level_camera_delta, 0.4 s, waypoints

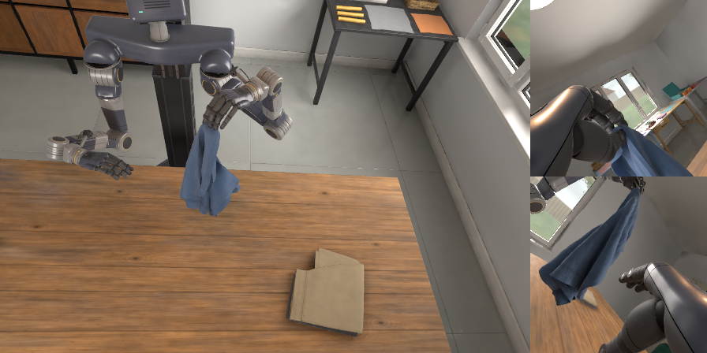R -394 1042 721, 73 64 -25, 61 -77 -20, 96, tips 15 -12 123, 21 106 124, 4 106 125, -13 107 122, -28 104 102. L -73 706 684, -53 58 -61, 38 81 45, 0, tips 16 -48 121, 21 -61 126, 3 -57 125, -12 -53 122, -27 -54 109. Base. Camera 2044, 9 81 58, 99 -12 0

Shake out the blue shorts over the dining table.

R500500500 L501499499500500500500t505469480i498527488m502511494r500499500l500500500 B500501500
